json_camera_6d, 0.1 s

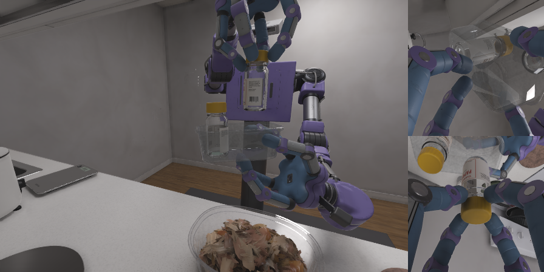R 95 -143 337, 9 99 -9, 83 -12 -54, 35, tips 0 -28 179, 28 0 179, 1 27 178, -27 0 178. L 88 39 379, -87 -46 -19, 40 -43 -81, 67, tips 0 67 179, 19 0 173, 0 -20 173, -62 -2 179. Camera 380, -1 -97 -25
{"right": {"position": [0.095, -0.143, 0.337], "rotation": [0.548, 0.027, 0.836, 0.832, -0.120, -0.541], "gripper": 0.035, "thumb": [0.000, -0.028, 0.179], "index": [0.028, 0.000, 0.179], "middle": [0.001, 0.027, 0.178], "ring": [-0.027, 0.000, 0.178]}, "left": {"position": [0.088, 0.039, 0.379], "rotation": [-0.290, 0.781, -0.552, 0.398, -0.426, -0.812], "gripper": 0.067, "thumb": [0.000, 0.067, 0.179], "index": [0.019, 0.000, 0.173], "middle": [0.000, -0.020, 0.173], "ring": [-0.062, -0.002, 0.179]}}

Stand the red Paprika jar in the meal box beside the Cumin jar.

{"right": {"position": [0.103, -0.132, 0.336], "rotation": [0.536, 0.026, 0.844, 0.839, -0.127, -0.529], "gripper": 0.021, "thumb": [0.000, -0.023, 0.177], "index": [0.020, -0.001, 0.176], "middle": [0.001, 0.022, 0.176], "ring": [-0.022, 0.001, 0.176]}, "left": {"position": [0.088, 0.039, 0.379], "rotation": [-0.291, 0.781, -0.553, 0.400, -0.426, -0.812], "gripper": 0.052, "thumb": [0.000, 0.057, 0.177], "index": [0.019, 0.000, 0.173], "middle": [-0.003, -0.019, 0.173], "ring": [-0.048, 0.007, 0.177]}}
